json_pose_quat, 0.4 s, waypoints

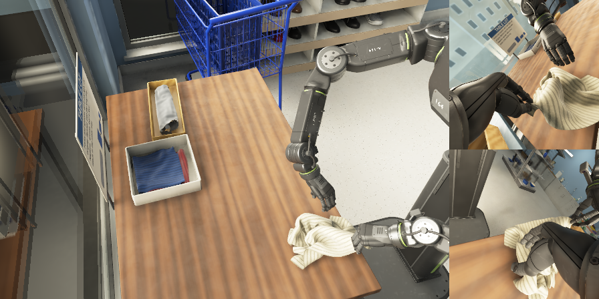R 452 -30 885, -1 1 -100, -55 83 2, 40, tips 13 13 104, 18 65 106, 3 65 105, -11 66 102, -23 68 91. L 442 173 956, 17 -11 -98, -81 54 -21, 0, tips 11 -32 104, 20 -40 105, 2 -40 106, -11 -38 102, -24 -40 92. Base. Camera 902 576 1906, -14 -66 -74, -97 25 -3
{"right": {"position": [0.452, -0.030, 0.885], "rotation": [0.004, 0.289, -0.957, -0.007], "gripper": 0.040, "thumb": [0.013, 0.013, 0.104], "index": [0.018, 0.065, 0.106], "middle": [0.003, 0.065, 0.105], "ring": [-0.011, 0.066, 0.102], "little": [-0.023, 0.068, 0.091]}, "left": {"position": [0.442, 0.173, 0.956], "rotation": [0.049, -0.470, 0.877, -0.092], "gripper": 0.000, "thumb": [0.011, -0.032, 0.104], "index": [0.020, -0.040, 0.105], "middle": [0.002, -0.040, 0.106], "ring": [-0.011, -0.038, 0.102], "little": [-0.024, -0.040, 0.092]}, "base": [0.000, 0.000, 0.000]}

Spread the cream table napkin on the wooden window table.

{"right": {"position": [0.454, -0.036, 0.891], "rotation": [0.004, 0.265, -0.964, -0.010], "gripper": 0.039, "thumb": [0.012, 0.013, 0.105], "little": [-0.023, 0.067, 0.092]}, "left": {"position": [0.445, 0.181, 0.981], "rotation": [0.057, -0.462, 0.878, -0.112], "thumb": [0.015, -0.051, 0.097], "index": [0.017, -0.031, 0.100], "middle": [0.004, -0.032, 0.102]}}
